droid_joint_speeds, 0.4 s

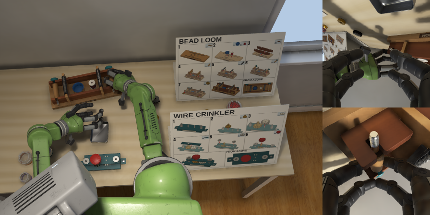R joints 4 -9 49 49 51 -51 -80, 678 -133 63, 73 37 -57, 3 82 57, 16, tips 18 -16 146, 18 16 146, -18 4 142, -18 -7 142. L joints -8 -20 35 90 71 -83 -100, 503 -36 124, 40 -75 -53, 72 61 -33, 40, tips 18 28 147, 18 -28 147, -18 -28 146, -18 28 147. Torso joints 737. Base. Camera -61 -158 1469, 36 -9 -93, -25 -97 0

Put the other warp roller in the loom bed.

[0.00, 0.02, -0.04, -0.02, 0.02, 0.03, -0.04, 0.99, 0.000, 0.000, 0.000, 0.000, 0.000, 0.000, 0.000, 0.000, 0.000, 0.000, 0.000, 0.000, 0.00, 0.00, 0.00, 0.00, 0.00, 0.00, 0.00, 0.69, 0.000, 0.000, 0.000, 0.000, 0.000, 0.000, 0.000, 0.000, 0.000, 0.000, 0.000, 0.000, 0.000, 0.000, 0.000, 0.000]
